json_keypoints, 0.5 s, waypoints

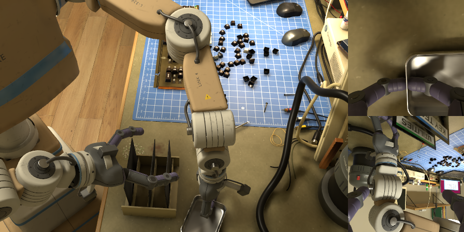R 414 179 254, 11 87 -48, -99 13 0, 109, tips 0 -63 146, 0 62 147. L 498 287 4, 8 4 -100, 43 -90 0, 0, tips 0 9 129, 0 -6 129. Camera 728 -41 868, -46 40 -79, 66 75 0
{"right": {"points": [401.1, 74.3, 311.6, 478.3, 170.5, 253.8, 350.7, 187.0, 254.0], "thumb": [0.0, -62.8, 146.2], "index": [0.0, 62.5, 146.7]}, "left": {"points": [487.9, 282.5, 124.0, 501.9, 278.1, 4.4, 493.3, 296.2, 4.4], "thumb": [0.0, 8.9, 129.0], "index": [0.0, -5.7, 129.5]}}

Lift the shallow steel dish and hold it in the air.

{"right": {"points": [420.9, 57.9, 308.9, 501.3, 154.5, 256.7, 374.2, 174.8, 256.9], "thumb": [0.0, -62.8, 146.5], "index": [0.0, 62.9, 146.7]}, "left": {"points": [488.9, 289.6, 216.1, 502.0, 282.4, 96.6, 497.0, 301.9, 96.6], "thumb": [0.0, -6.1, 119.0], "index": [0.0, 16.3, 113.5]}}
